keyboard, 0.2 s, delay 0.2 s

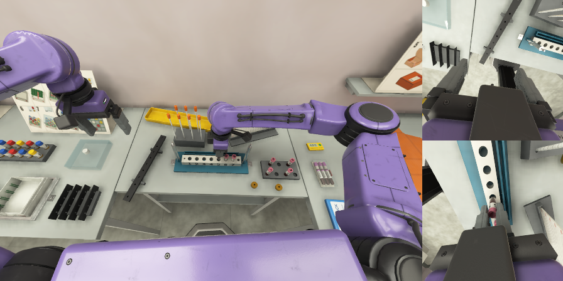R 33 542 309, 0 100 0, 3 0 100, 17. L -300 359 280, 0 100 0, 100 0 5, 94. Base. Head -3 56. Camera 649, 0 83 56, 100 0 0

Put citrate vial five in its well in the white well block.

R> x5
